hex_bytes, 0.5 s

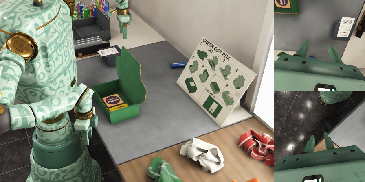R -197 914 947, 1 100 1, 19 -1 98, 32. L -80 823 1681, 1 100 -1, -27 1 96, 64. Base. Camera 1903, 0 59 81, 100 1 0

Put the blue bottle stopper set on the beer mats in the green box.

800800800800800800B5C7FD8038028008008006B68C9A7048C
